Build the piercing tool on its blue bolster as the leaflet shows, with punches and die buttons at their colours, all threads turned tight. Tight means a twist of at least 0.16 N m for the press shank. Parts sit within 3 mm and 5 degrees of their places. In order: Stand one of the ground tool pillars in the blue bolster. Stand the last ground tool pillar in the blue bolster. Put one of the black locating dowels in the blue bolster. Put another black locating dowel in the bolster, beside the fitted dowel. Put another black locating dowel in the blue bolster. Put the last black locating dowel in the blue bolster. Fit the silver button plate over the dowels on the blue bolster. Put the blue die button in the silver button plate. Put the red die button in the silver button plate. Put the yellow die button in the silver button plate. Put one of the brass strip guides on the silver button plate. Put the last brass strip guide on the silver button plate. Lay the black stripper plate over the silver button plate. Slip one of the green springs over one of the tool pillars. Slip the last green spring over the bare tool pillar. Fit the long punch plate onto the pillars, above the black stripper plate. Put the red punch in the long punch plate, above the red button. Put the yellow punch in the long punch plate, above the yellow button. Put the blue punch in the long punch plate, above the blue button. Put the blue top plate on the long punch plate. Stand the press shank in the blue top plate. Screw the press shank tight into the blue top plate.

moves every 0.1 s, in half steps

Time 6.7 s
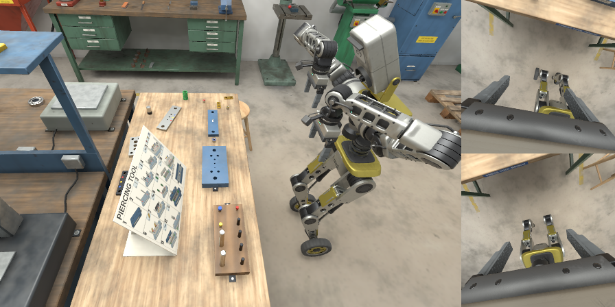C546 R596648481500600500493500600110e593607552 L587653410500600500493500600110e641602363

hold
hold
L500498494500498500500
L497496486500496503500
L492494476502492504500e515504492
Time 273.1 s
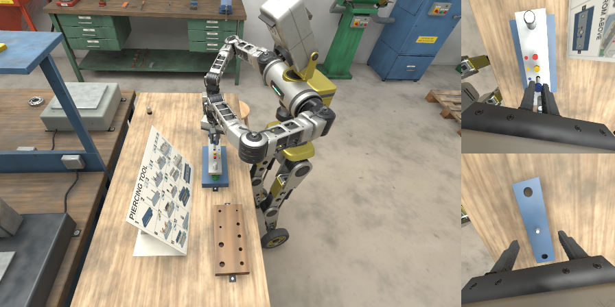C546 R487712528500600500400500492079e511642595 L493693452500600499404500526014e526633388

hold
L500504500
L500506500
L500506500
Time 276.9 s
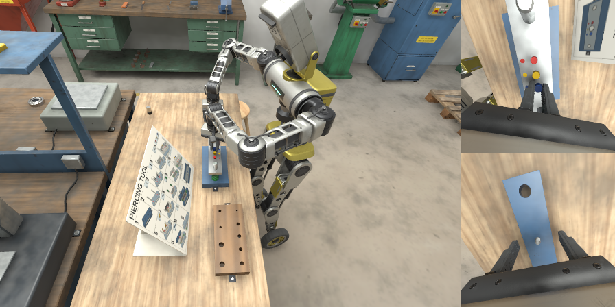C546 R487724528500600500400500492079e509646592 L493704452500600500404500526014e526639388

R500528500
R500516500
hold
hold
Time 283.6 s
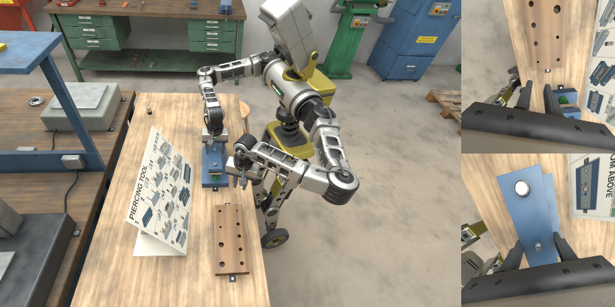C546 R494702445500600500400500493058e481648516 L520688389500600500404500526023e583632353

R500500500
R501498501
hold
hold
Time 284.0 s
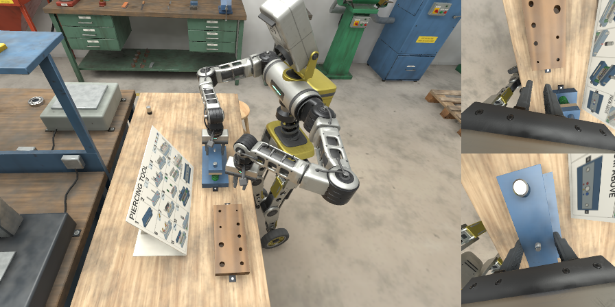C546 R494704445500600500400500493058e481649516 L520688389500600500404500526023e583632353

R501502501500500500511
R501500501e499494501
hold
hold
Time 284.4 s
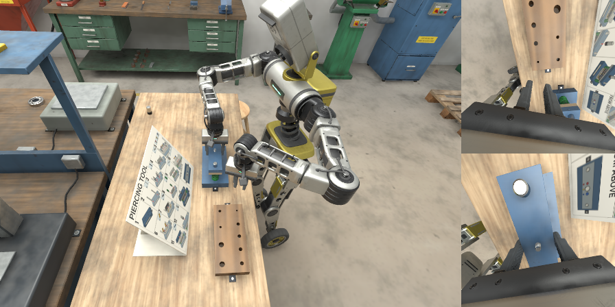C546 R494704445500600500400500493058e481648516 L520688389500600500404500526023e583632353

hold
hold
R500500500
hold
R500492500
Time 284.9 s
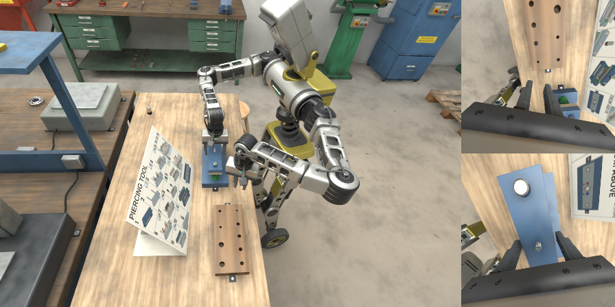C546 R494704446500600500400500493069e481648516 L520688389500600500404500526023e583632353

R500478500
R500460511
R498440528500502500500
R494442554
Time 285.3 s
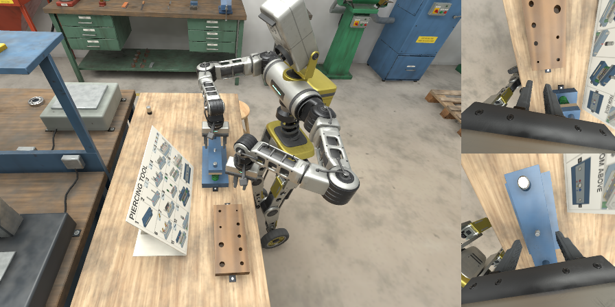C546 R494694449500600500400500493069e480645519 L520688389500600500404500526023e583632353

R488464584500502500500
R482486603500502500497
R479496608
R478500610501502499500e510492613
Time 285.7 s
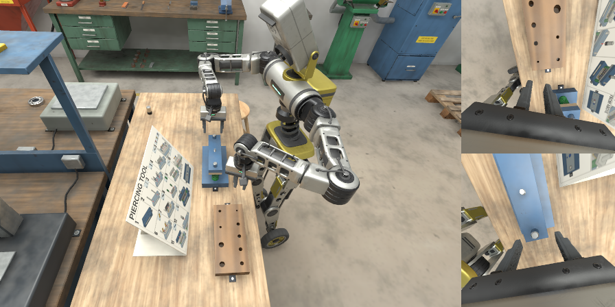C546 R490691471499600499400499495066e478643539 L520688389500600500404500526023e584632353

R478500610501504499500
R478500610501504499497
R479500611
R481500610500502500500
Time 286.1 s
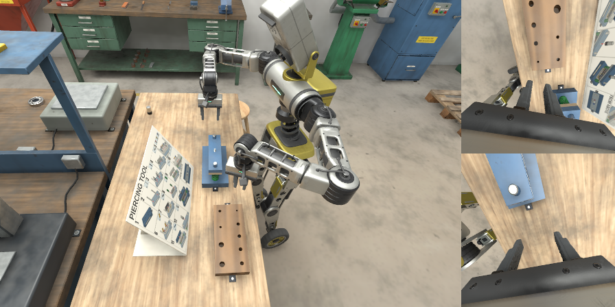C546 R485691494500600499400500497063e485642564 L520688389500600500404500526023e584632354

R482500608
R483500610503502500496
R488500611503504500500
R491500611
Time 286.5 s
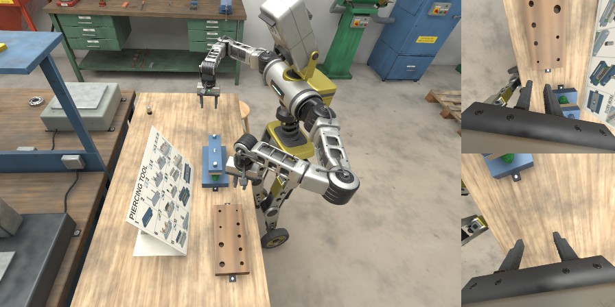C546 R482691518500600500400500499059e499640585 L520688389500600500404500526023e584632354

R495500612500502500500
R498500612500502500500
R501500612500504500500
R503500612501504499496
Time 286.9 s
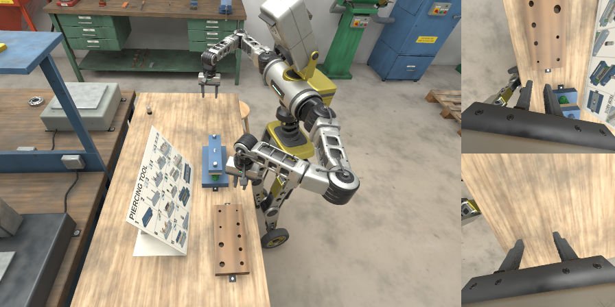C546 R482691542500600499400500501056e520635600 L520688389500600500404500526023e584632353

R508500610
R512500611501502501500e599482528
R515500611501504501500e596488520
R519500610500504500497
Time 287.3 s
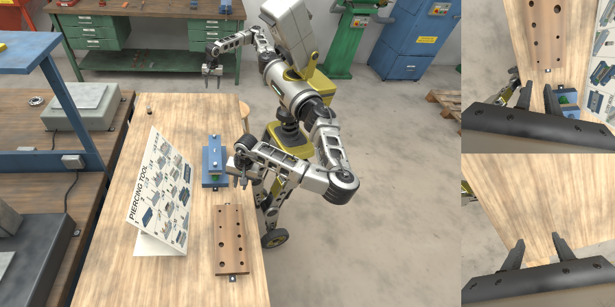C546 R485691565500600499400500503052e542631606 L520688389500600500404500526023e583632353

R522500609
R525500609501502499500
R526500608
R526500608501502501497e559496495
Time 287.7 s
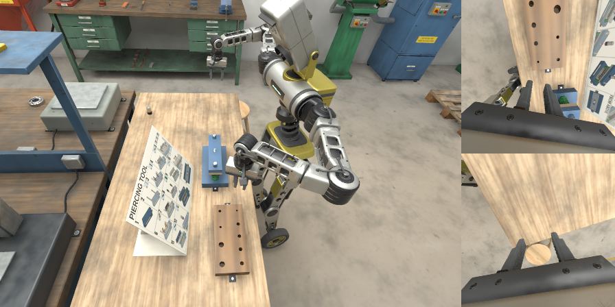C546 R490691589501600500400501504049e558628607 L520688389500600500404500526023e583632353

R526500608501504501500e549498494
R526500608e538500494
R527500609501502499500e529496494
R527500609500502500500e520500496
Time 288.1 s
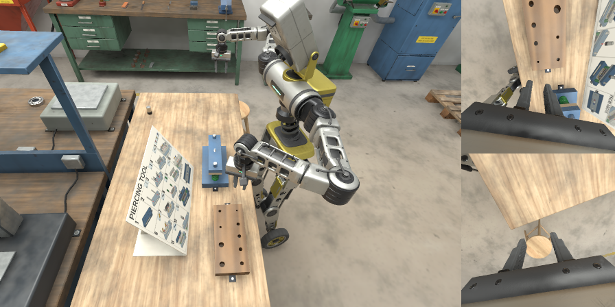C546 R496691612500600500400500507049e566628606 L520688389500600500404500526023e583633353

R529500608500504500500e513502498
R526502608501504501496e503502500
R524508607503502500500e493506502
R523522602501502499500
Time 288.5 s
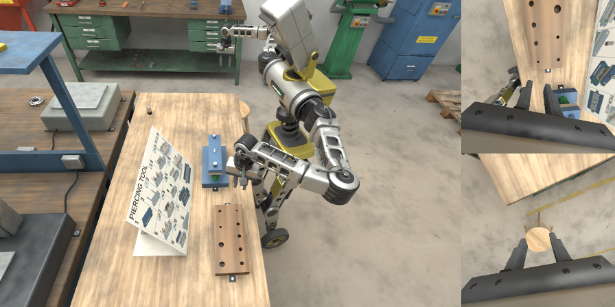C546 R501692635500600499400500509045e567628605 L520688389500600500404500526023e583632353

R517542597
R512560584501502501500
R507568566 L500500500
R503562547
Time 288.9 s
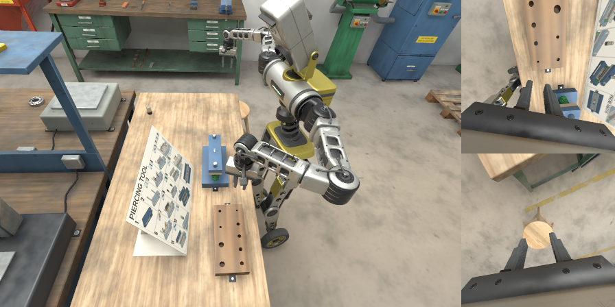C546 R504705651500600499401500510045e560633607 L520688389499600500404500526023e584632353

R498546528
R496528516
hold
R499502501
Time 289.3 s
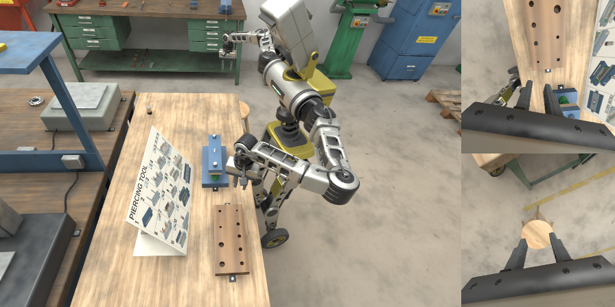C546 R504710654500600499400500510045e555635607 L520688389500600500404500526023e584632354

hold
R500500500501502499500
hold
R500500500500500500500
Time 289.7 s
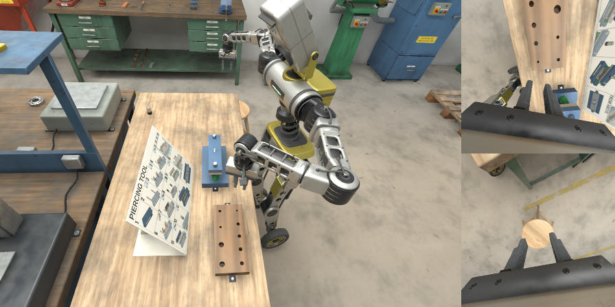C546 R504710654501600500401501511045e555635607 L520688389500600500404500526023e584632354

B500500502
R500500500 B500500507
B500500515
B500500523
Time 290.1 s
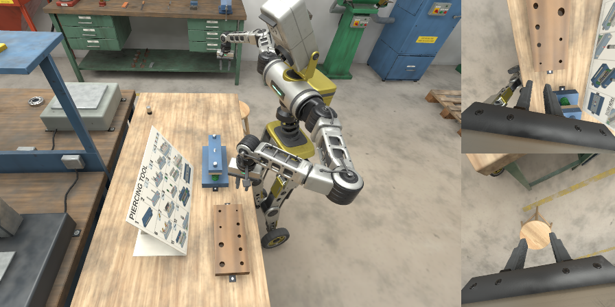C546 R499710652500600500400500508045e553635607 L523688387500600500403500524023e586632354

R499500499 L501500499 B500500531
R497500497 B500500539
B500500546
B500500553
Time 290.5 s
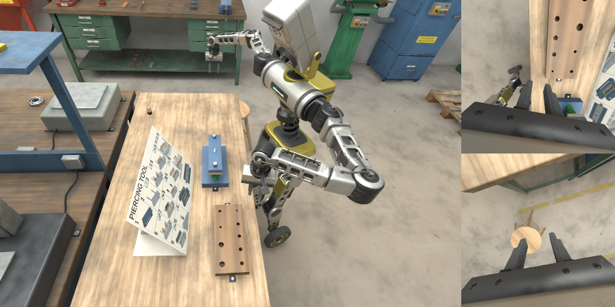C546 R479710640500600500400500495045e539635603 L535688380500600500401500512023e601633355

B499500559
L501500499 B499500565
R499500499 B500500570
B500500574
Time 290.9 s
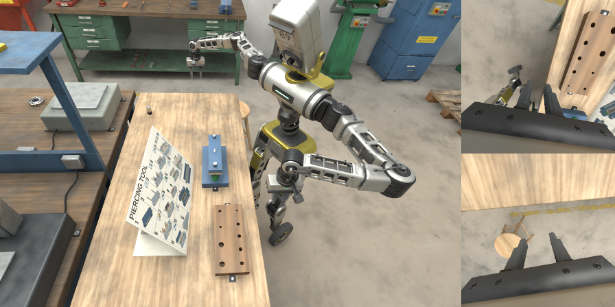C546 R451710617500600500403500476045e518635593 L557688373499600500400499492023e625633361

B500500578
L501500501 B500500581
B500500583
B499500584
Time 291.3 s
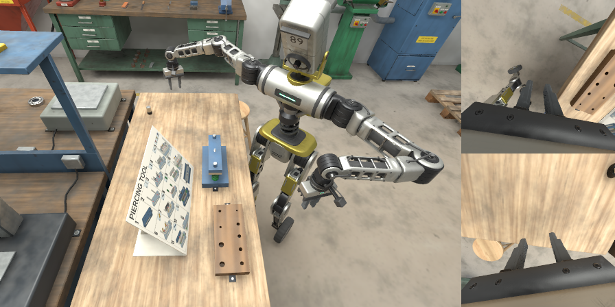C546 R423710581500600500412500453045e494635574 L585688370500600500405499468023e654633375

B499500585
B500500585
B500500584
R499500499 B500500582
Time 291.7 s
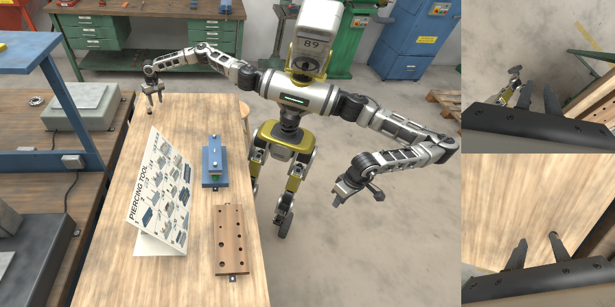C546 R404710538500600500426501433045e475635549 L613688375500600500416499446023e679633396

B499500579
B499500576
B500500572
B500500568
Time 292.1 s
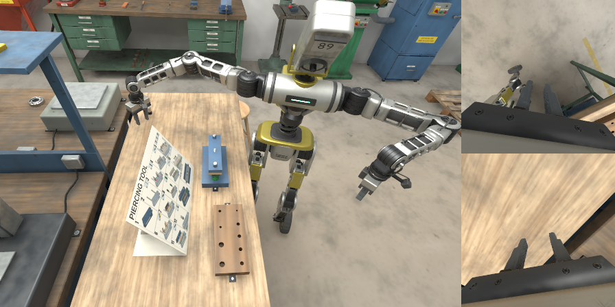C546 R396710498500600500443500418045e463635523 L637688384500600499430499429023e697633420

R500500500 B500500562
R500500503 B500500556
L500500500 B500500550
L499500499 B500500543
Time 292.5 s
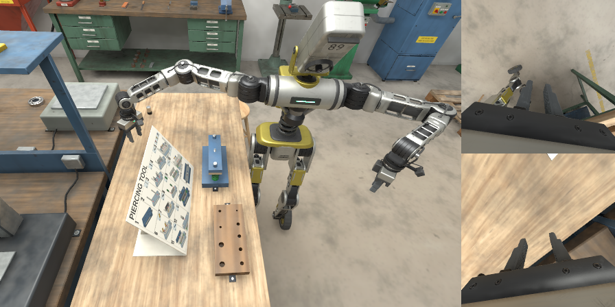C546 R397710468500600500457500410045e458635503 L652688394500600499443499418023e706633440

B500500535
R499500501 B500500528
R500500503 B500500520
L499500499 B500500512
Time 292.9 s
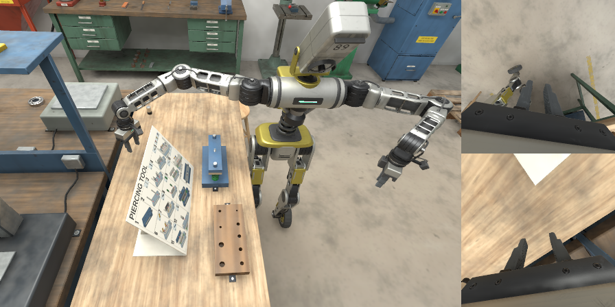C546 R399710454500600500463500407045e457635492 L659688400500600499449499414023e709633451

R500500503 B498500505
R499500501 B488500504
B473500509
B458499515
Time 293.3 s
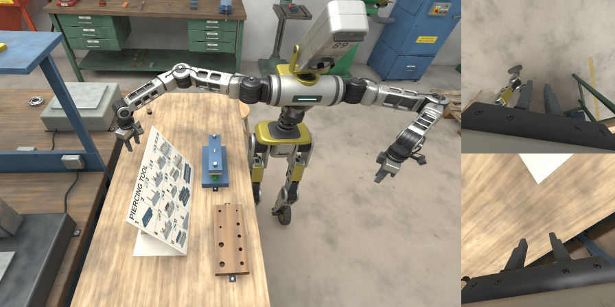C546 R399710457500600501465501406045e457635495 L660688408500600500451500413023e709633458

B448499519
B445499520
B448499518
B457499515
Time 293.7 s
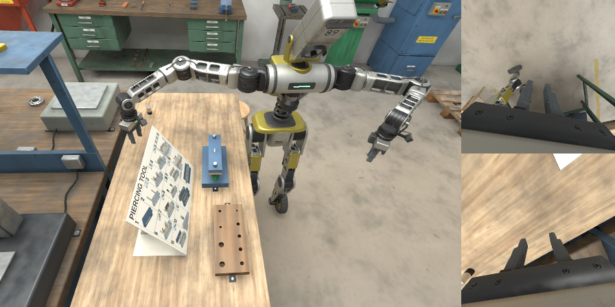C546 R398709470500600500471500404045e454635510 L662688436500600499456499410023e708633488

B472500510
B488500504
B497500492
B498500475
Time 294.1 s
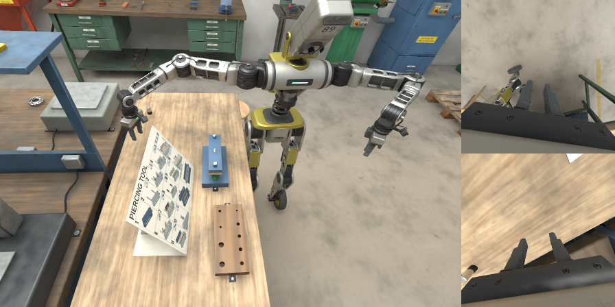C546 R397709476500600500470500404045e453635516 L661688440500600500455500411023e708633497

R499500504 L497500500 B493500458
B489501444
R499500504 L497498500 B487501436
R500500503 B486501433
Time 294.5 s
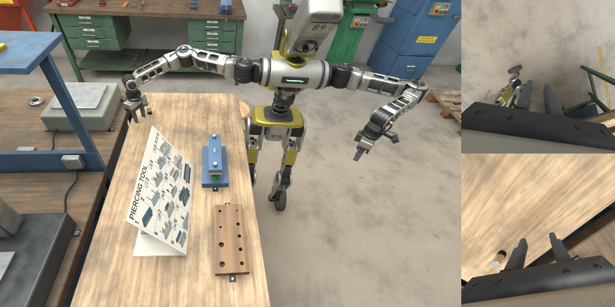C546 R392709512500600500455500411045e454635539 L646688432500600500441500419023e702633481

B487500435
B489500443
B491501455
R500500494 L501502499 B494501472
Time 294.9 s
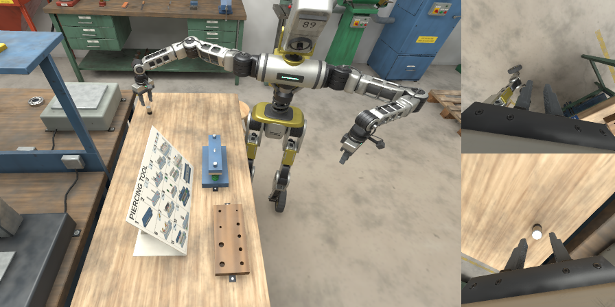C546 R393710546500600500441500419045e459635565 L631687427500600500429500430023e693632465

L503502500 B498500489
R500500494 L503502500
hold
hold
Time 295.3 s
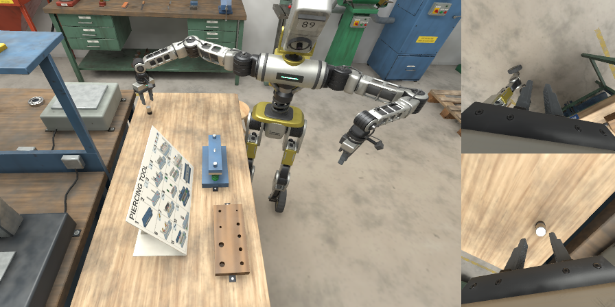C546 R393710547500600500441500419045e459635568 L630688427500600500429500430023e693633464

hold
hold
hold
R498510496
R498522490
